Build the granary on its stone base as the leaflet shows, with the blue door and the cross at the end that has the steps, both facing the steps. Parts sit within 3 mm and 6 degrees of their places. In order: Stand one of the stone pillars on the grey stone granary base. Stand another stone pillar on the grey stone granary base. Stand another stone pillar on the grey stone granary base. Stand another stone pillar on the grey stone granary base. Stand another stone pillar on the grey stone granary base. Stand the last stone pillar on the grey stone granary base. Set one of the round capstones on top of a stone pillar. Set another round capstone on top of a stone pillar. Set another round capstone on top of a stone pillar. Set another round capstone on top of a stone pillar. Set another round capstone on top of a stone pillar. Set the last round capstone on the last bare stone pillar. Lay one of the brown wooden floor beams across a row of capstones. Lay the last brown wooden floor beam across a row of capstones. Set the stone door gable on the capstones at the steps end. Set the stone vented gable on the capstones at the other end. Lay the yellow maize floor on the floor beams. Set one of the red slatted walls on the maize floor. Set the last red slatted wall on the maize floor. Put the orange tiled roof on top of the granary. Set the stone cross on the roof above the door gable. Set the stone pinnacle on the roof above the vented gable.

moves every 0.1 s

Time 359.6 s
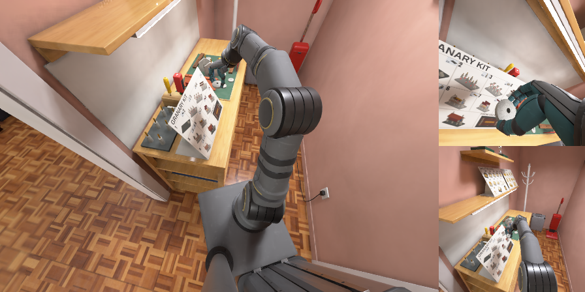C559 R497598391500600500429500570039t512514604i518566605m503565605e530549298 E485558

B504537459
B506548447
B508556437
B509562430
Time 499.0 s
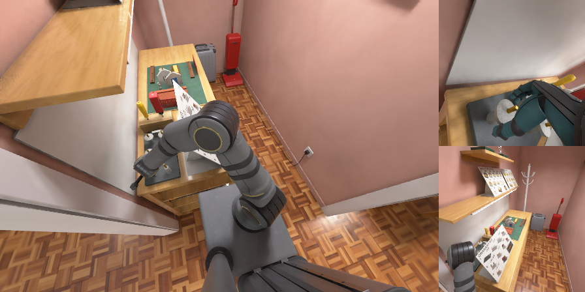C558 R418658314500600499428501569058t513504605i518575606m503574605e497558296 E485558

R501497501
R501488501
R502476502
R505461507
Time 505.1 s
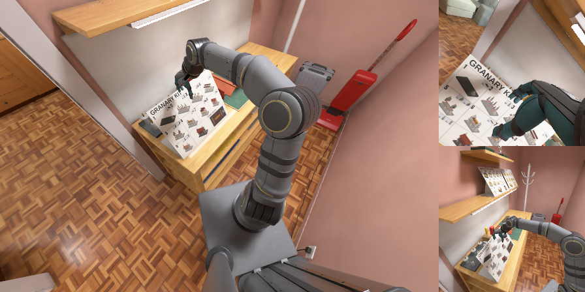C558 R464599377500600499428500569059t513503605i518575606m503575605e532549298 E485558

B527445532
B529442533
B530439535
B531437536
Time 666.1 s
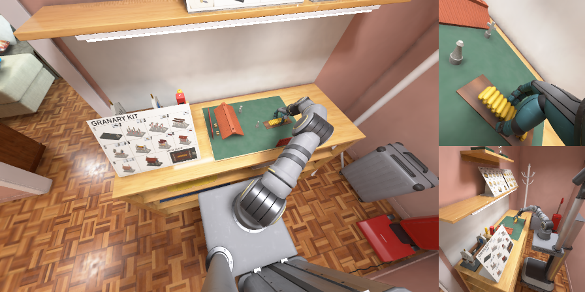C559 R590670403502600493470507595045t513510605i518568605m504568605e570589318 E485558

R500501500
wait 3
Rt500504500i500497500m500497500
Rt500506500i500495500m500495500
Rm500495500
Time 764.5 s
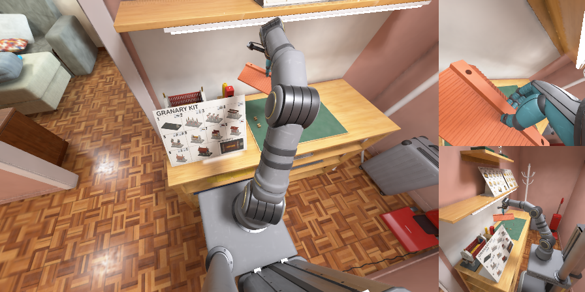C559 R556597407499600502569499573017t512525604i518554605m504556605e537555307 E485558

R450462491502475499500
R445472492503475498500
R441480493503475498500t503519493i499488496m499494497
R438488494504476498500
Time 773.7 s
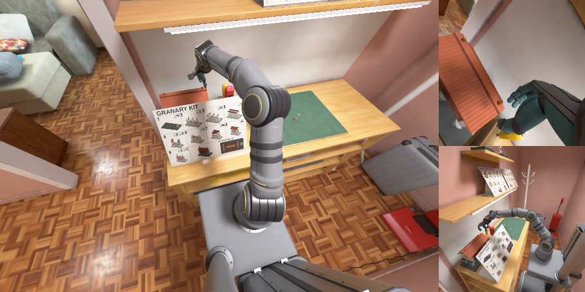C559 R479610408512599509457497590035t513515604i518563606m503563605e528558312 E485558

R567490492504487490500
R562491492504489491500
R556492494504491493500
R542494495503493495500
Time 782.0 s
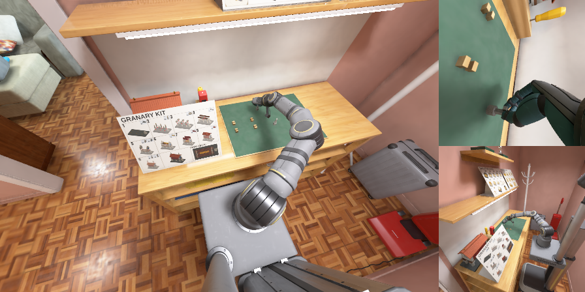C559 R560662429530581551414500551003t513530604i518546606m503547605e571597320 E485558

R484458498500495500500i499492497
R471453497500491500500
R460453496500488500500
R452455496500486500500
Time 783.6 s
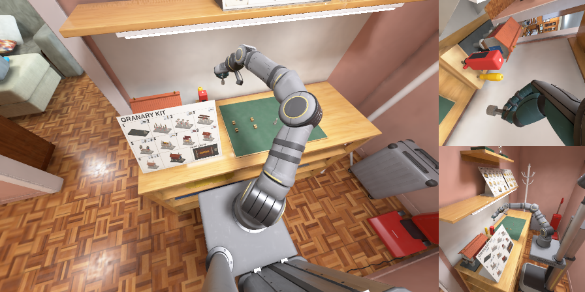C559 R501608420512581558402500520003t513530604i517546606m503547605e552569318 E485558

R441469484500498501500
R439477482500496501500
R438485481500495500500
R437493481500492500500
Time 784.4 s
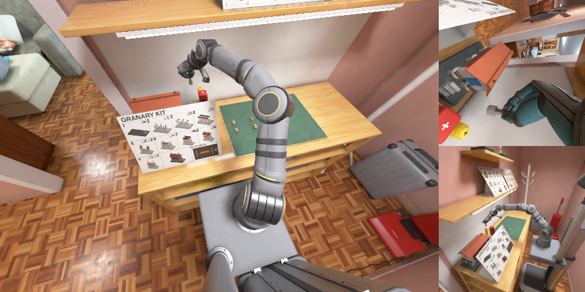C559 R463602409502581559400500502003t513530604i517546606m503547605e535567320 E485558

R440509490500478501500
R448508492500480501500
R459508495500484501500
R473509498500490500500
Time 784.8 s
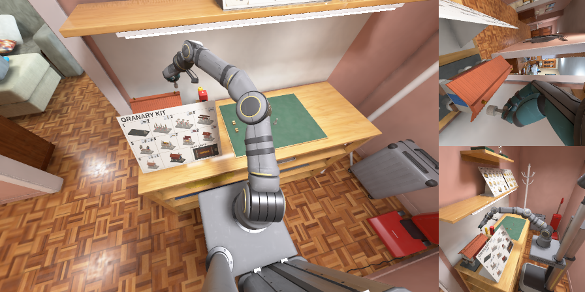C559 R444605406487581557402500479003t513530604i517546606m503547605e525575326 E485558

R486509499
R495508500
hold
R501503500
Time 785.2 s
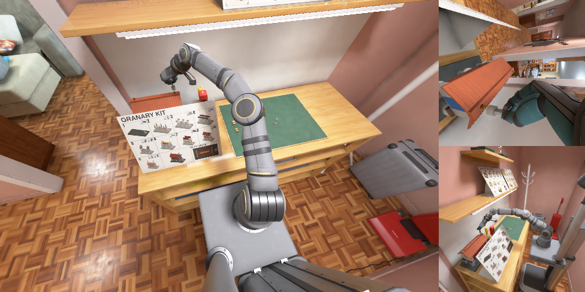C559 R441607406486581557403500476003t513530604i517546606m503547605e521578327 E485558

hold
hold
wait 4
R501500500500499500500
R501501500500498501500
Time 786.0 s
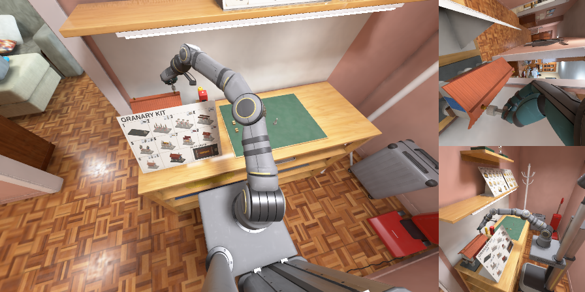C559 R441608406486581557403500475003t513530604i517546606m503547605e522578328 E485558

R501502499499497502500
R501503499
R501503499499498501500
R501503500
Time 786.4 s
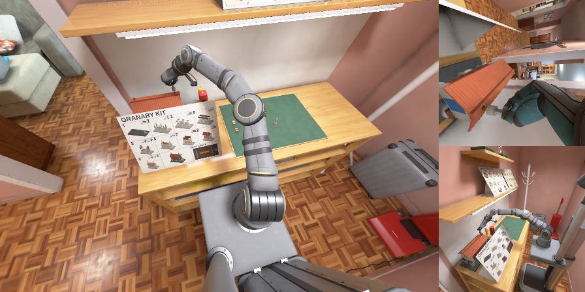C559 R441609406483581556404498473003t513530604i517546606m503547605e523579328 E485558

R501503500
R501504500
R501504500
R501505500
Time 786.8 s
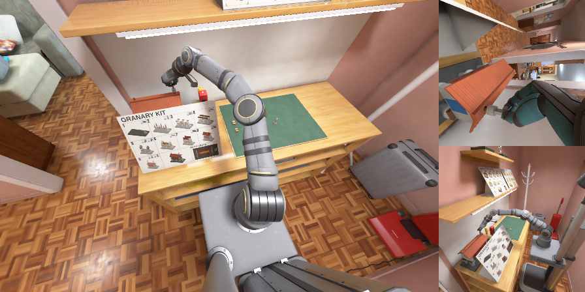C559 R441610406483581556404498473003t513530604i517546606m503547605e523579328 E485558

R501505500
R501505500
R501505500
R501505500
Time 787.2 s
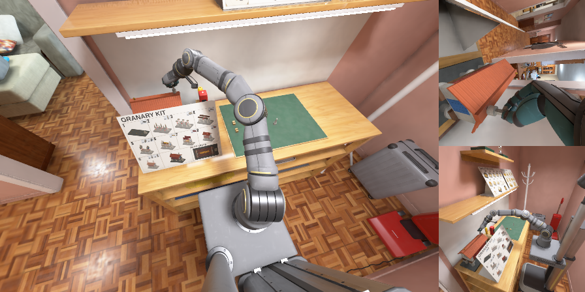C559 R442612406483581556404498473003t513530604i517546606m503547605e523580329 E485558

R501504500
R501503500
hold
hold
hold
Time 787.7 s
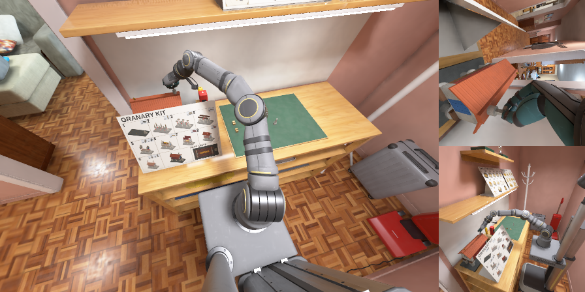C559 R442613406483581556404498473003t513530604i517546606m503547605e524580329 E485558

Rt500505498i500495498m500499499
Rt501500500i500499500m500499500
Rt500499500i500501500m500501500
Rt500499500i500502500m500502500
Rt500498500i500502500m500503500
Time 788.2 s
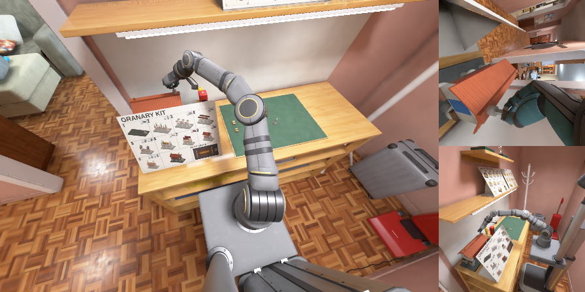C559 R442613406483581556404498473007t512529605i517547606m503548605e524580329 E485558

Rt500497500i500503500m500503500
Rt500492500i500510499m500508500
R500499500t500488500i500514499m500512500
Rt500491500
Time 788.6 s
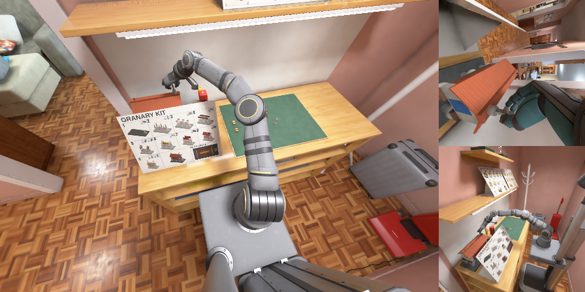C559 R442613406483581556404498473017t512524605i517553605m503553605e524580329 E485558

Ri501507500m501507500
hold
hold
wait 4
R501495498
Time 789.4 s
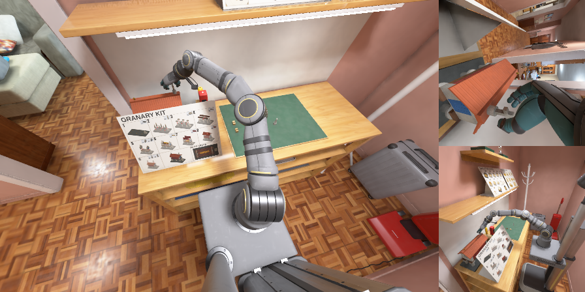C559 R441613406483581556404498473033t512517605i518562605m504562605e524580329 E485558

R502488495
R505481491499501500500
R508477487
R518476486497503499500e520482490
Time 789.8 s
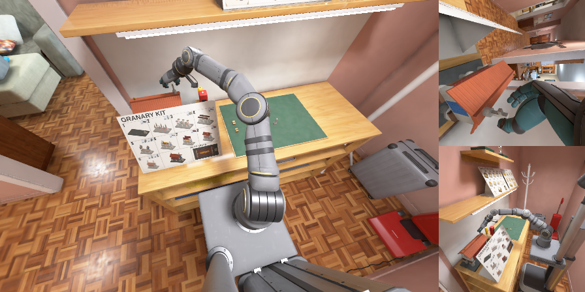C559 R442609403483582555404498473033t512517605i518562605m504562605e525577327 E485558

R531480486496506500500
R545485489495508500500
R556491491495510501500
R563496493495511500500
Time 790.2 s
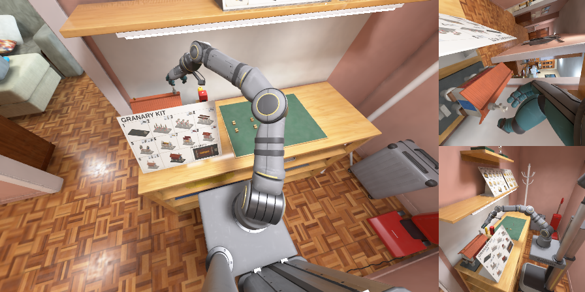C559 R452604400486583553402497479033t512517605i518562605m504562605e536570323 E485558

R566500493494513500500
R568502492493514500500
R569502488492515501500
R571501485492516501500
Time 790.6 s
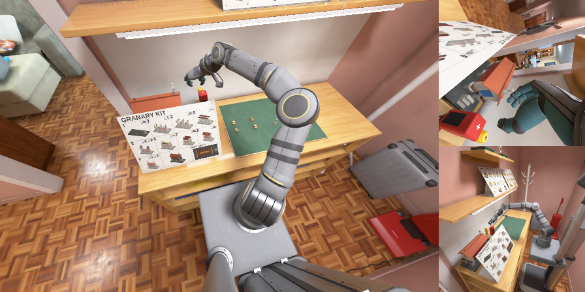C559 R475604397494587549400496496033t512517605i518562605m504562605e550564314 E485558

R572500484491517501500
R573502485491517502500
R573504487490518503500
R573508490491518504500
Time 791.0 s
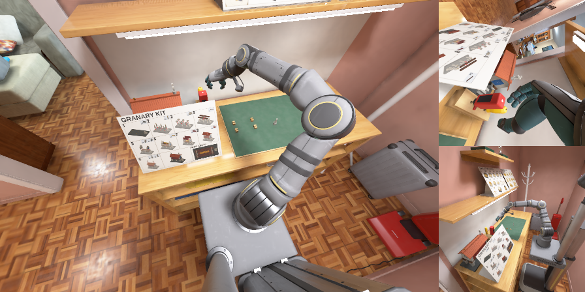C558 R496604392500591542401494512033t512517605i518562605m504562605e560559302 E485558

R573511493491519504500e524501473
R572515497491519504500
R572519502491519504500
R571523506491519505500
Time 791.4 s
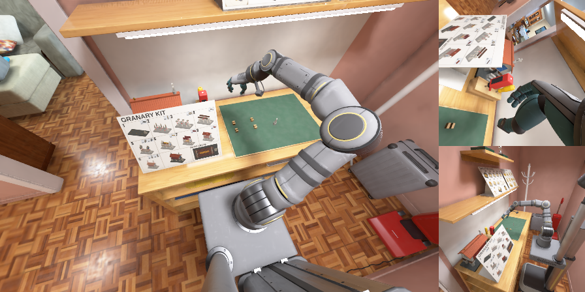C558 R522609390504595532407492536033t512517605i518562605m504562605e567560294 E485558

R569526509492519506500
R569529511492519506500
R569530511493518506500
R568530512493518506500
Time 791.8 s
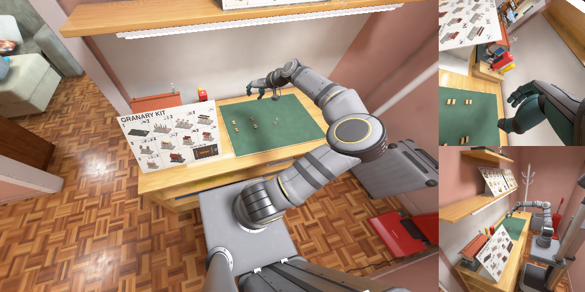C558 R544617393503597523417489555033t512517605i518562605m504562605e573565293 E485558

R568530512494517506500
R567531512495517506500
R567533511495516506500
R564537510496516506500
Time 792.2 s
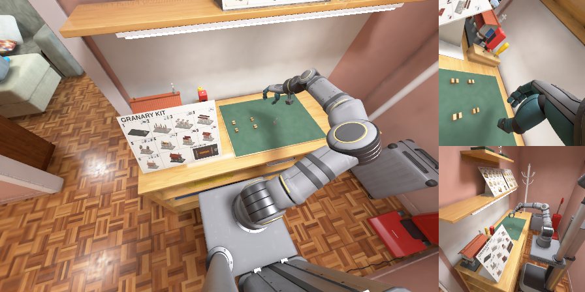C558 R562626396499599517428488568033t512517605i518562605m504562605e578572296 E485558

R559543510496515506500
R549549509497513505500
R538553507498511505500
R525551504498509504500
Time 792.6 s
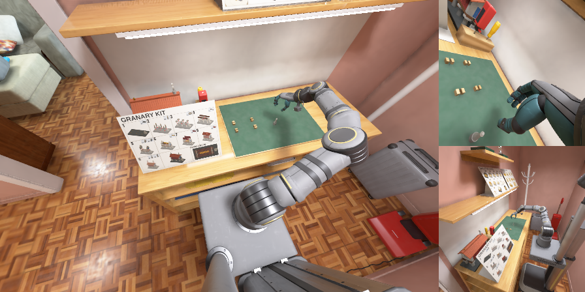C559 R582642399494599513441486580033t512517605i518562605m504562605e582583300 E485558

R514544502499507503500
R506534501499505501500
R502523501
R500514500
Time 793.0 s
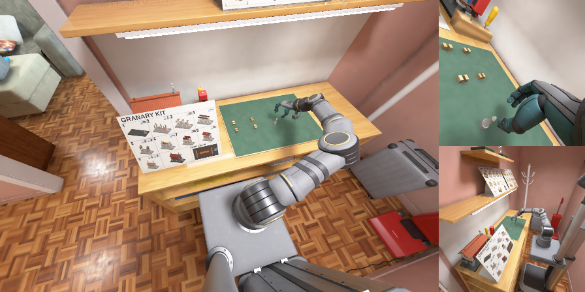C559 R585654400492599512447486584033t512517605i518562605m504562605e584590302 E485558

R500508500
hold
hold
hold
R499500501
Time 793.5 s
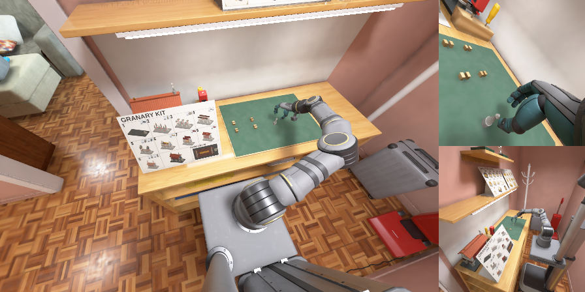C558 R585656400493599512447486584033t512517605i518562605m504562605e584591302 E485558

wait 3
R500500500
hold
R500506500
R499516500
R499527500
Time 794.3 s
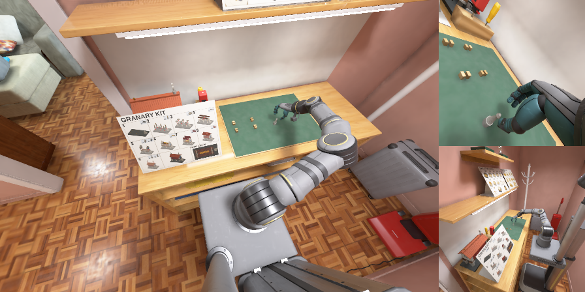C558 R586658400493599512447486584033t512517605i518562605m504562605e584592302 E485558

R499536500
R500537500
R500534500
R500525500
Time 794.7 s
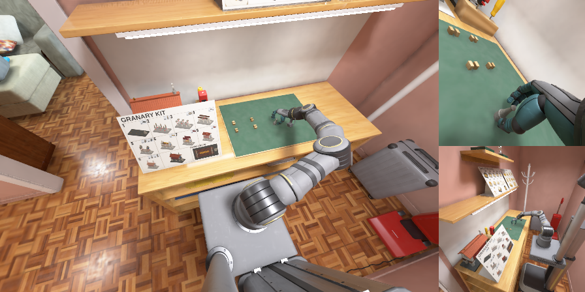C559 R585669400492599512447486584033t512517605i518562605m504562605e585598304 E485558

hold
hold
hold
hold
Rt501504500i500498500m500498500
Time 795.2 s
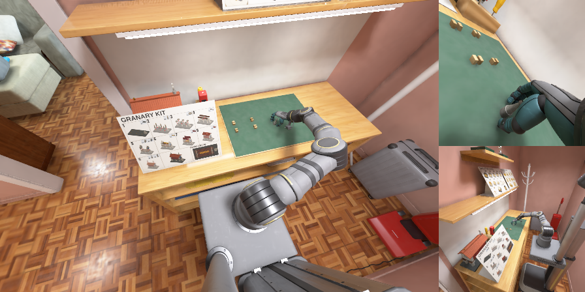C558 R585672400493599512447486584033t512517605i518562605m504562605e585600304 E485558

Rt501506500i500495500m500496500
Rm500496500
Rt500505500i500495500m500496500
Rt500504500i500495500m500496500
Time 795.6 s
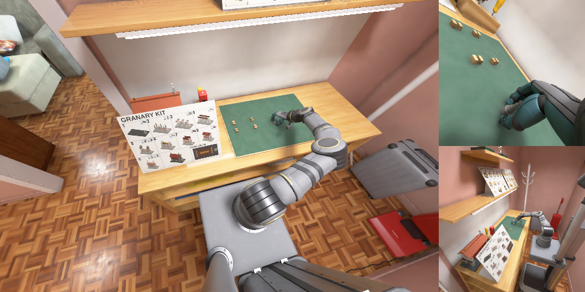C559 R585672400493599512447486584023t513522605i518557605m504558605e585600304 E485558

Rt500504500i500495500m500496500
Rt500504500i500495500m500496500
Rt500504500i500495500m500496500
Rt500499500i500499500m500496500
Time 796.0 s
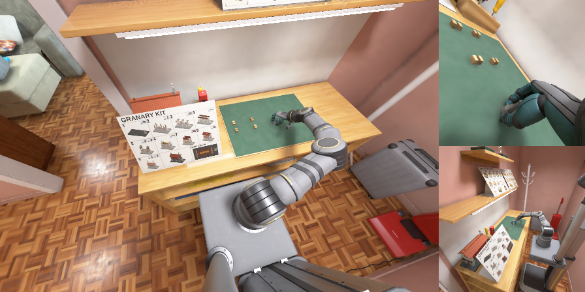C558 R585672400493599512447486584015t513526605i518553606m504553605e585600304 E485558

Rm500496501
Ri500501499m500495500
Rm500495500
Rt500503499i500498499m500499499
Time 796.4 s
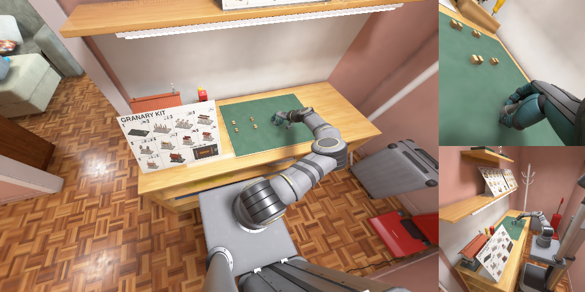C558 R585672400493599512447486584015t513524605i518553605m504549606e585600304 E485558

Rt500508498i500495499m500499499
R499498500m500500499
R499489500
R498477500i499496499m500498499
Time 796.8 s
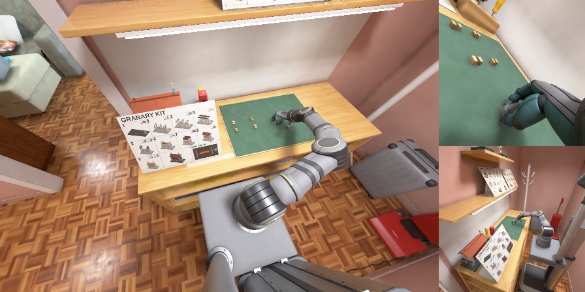C559 R585672400493599512447486584012t513526604i518552605m504550605e585600304 E485558

R492462500t501508498i499495499e500477490
R483452499500501500500e498467488
R471446498500502500500
R461444498500503500500t501508498i500494498m500497499
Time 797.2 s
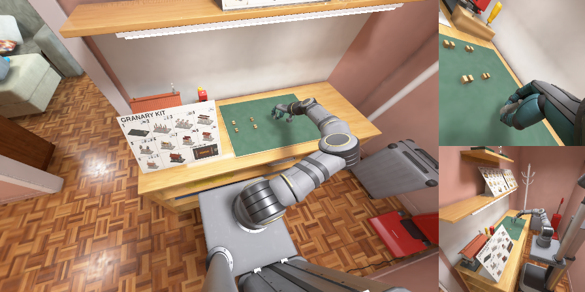C558 R581659399493599512448486584012t513526604i518552605m504550605e585590301 E485558

R455444497500503501500t501509498
R453444497500503501500t501510497i500493498
R454443497500503501500t501511497
R455442498500503500500
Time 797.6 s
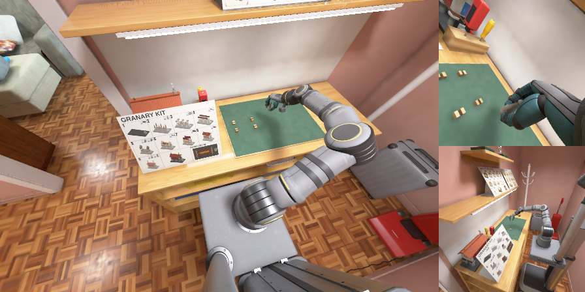C558 R565638398493599513452485586011t512526604i518551605m503549605e579575297 E485558

R455442498500503500500
R456442498500503500500
R456441497499503500500
R457441497499503500500
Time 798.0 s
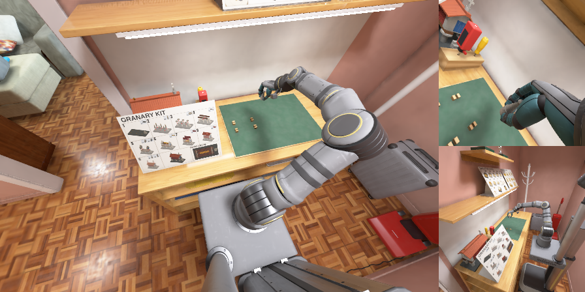C558 R552620398494599513455486588011t512527604i518552605m503549605e569562294 E485558

R457442497499503500500
R458444498500503501500
R462449498
R468457499
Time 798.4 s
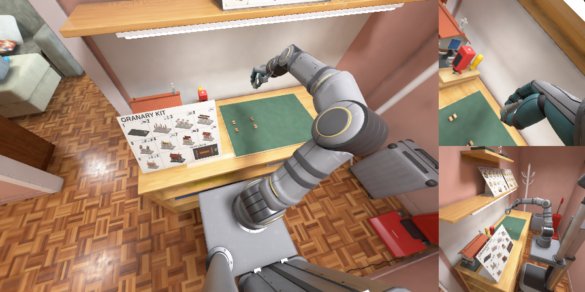C558 R539602397494599513457486589011t512527604i518552605m503549605e559553291 E485558

R479471499500501500500
R488485500t502510497i499492497
hold
hold
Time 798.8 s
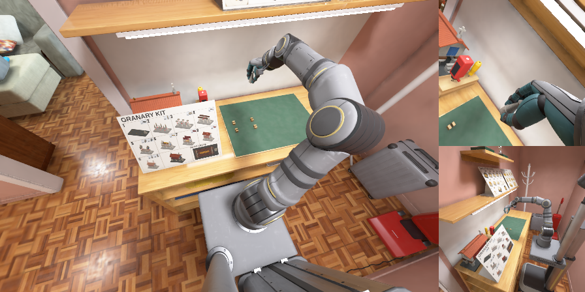C558 R535597397494599513458486590011t513526604i518551605m503549605e554551290 E485558

hold
hold
B500508500
B500521500
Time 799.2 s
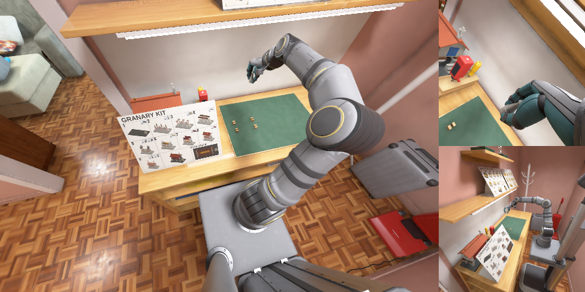C559 R534597396494599513458486590011t513526604i518551605m503549605e554551290 E485558

B500535500
B500547500
B500556500
B500561500
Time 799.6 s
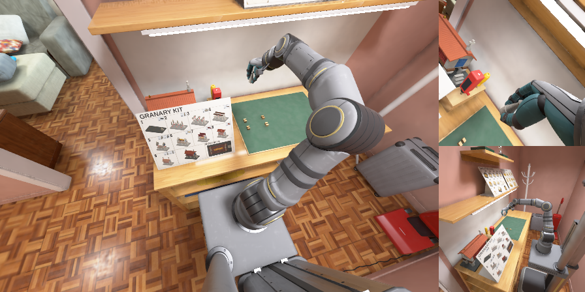C559 R535597397494599513458486590011t513526604i518551605m503549605e557551291 E485558

B500562499
B500559499
B500551500
B500540500
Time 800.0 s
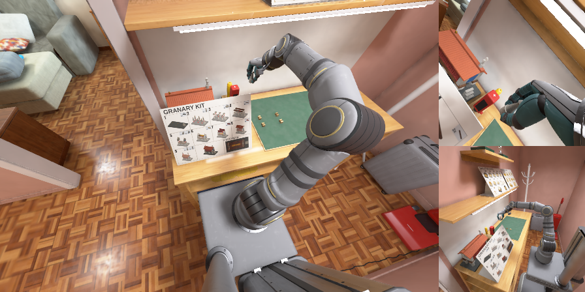C558 R535597397494599513458486590011t513526604i518551605m503549605e557551291 E485558

R503500501 B500526500
B500512500
hold
hold
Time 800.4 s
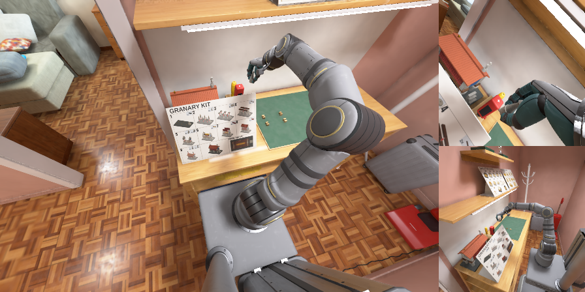C558 R535597397494599513458486590011t513526604i518551605m503549605e554551290 E485558

hold
hold
R486503505499505500500
R472507510499509500500m500499500
